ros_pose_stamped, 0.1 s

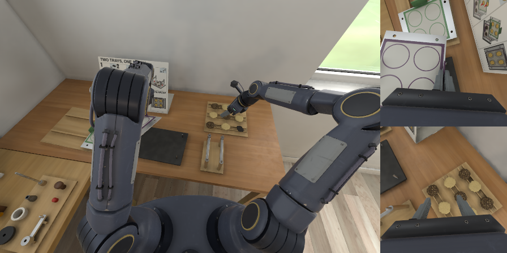R 582 -201 134, 31 39 -87, 78 -63 0, 65. L 547 229 176, -2 27 -96, 84 -52 -17, 3. Base. Camera 48 -2 718, 60 -1 -80, -1 -100 0
right_pose: {position: {x: 0.5815, y: -0.2012, z: 0.1341}, orientation: {x: -0.873, y: -0.415, z: -0.232, w: 0.111}}
right_gripper: {position: 0.0645}
left_pose: {position: {x: 0.5474, y: 0.2295, z: 0.1761}, orientation: {x: -0.869, y: -0.475, z: -0.055, w: 0.127}}
left_gripper: {position: 0.0034}
base: {forward: 0.0000, left: 0.0000, turn_left: 0.000}

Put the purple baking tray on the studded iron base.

right_pose: {position: {x: 0.5816, y: -0.2012, z: 0.1341}, orientation: {x: -0.873, y: -0.415, z: -0.232, w: 0.111}}
left_pose: {position: {x: 0.5467, y: 0.1936, z: 0.1641}, orientation: {x: -0.833, y: -0.520, z: -0.100, w: 0.160}}
left_gripper: {position: 0.0003}
base: {forward: 0.0001, left: -0.0001, turn_left: 0.000}
